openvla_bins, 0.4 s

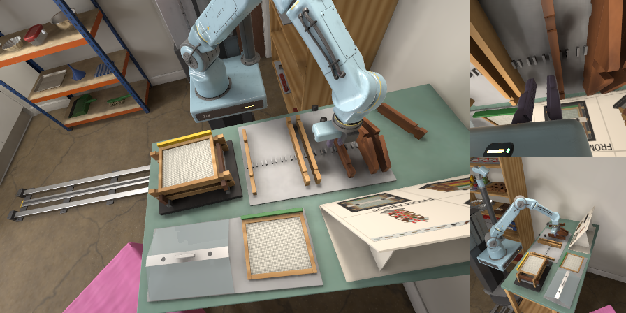R 298 -43 628, 19 48 85, 97 -20 -11, 19. Base. Camera 650, -19 -48 -86

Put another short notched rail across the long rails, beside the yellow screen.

145 129 133 127 127 129 67 128 128 128
